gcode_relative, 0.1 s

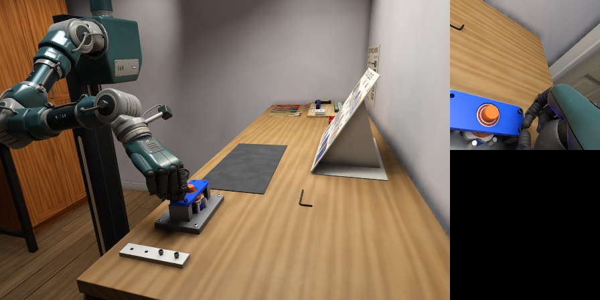R 537 -451 54, 8 -2 -100, 93 -35 8, 0, tips 16 36 106, 19 54 108, 7 45 63, -10 43 56, -22 42 51. Base. Camera 832 -896 318, -35 89 -30, 94 35 -6

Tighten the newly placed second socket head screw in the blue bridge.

G91 G1 X0.0 Y0.0 Z0.0 A0.0 B0.0 C0.0 S1.8
M100 (thumb) -0.2 -1.7 -0.2
M100 (index) -0.5 1.0 -0.1
